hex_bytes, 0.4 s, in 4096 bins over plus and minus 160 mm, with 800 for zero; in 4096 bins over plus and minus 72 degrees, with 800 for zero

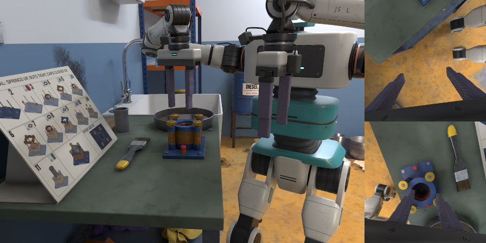R -11 184 856, 0 100 -1, -85 0 53, 52. L 206 188 620, 0 100 0, 60 0 80, 106. Base. Camera 331, -1 27 96, 100 2 0

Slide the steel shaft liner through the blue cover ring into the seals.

769C567FA8027F99FC85A8008008008008008002C6800800800
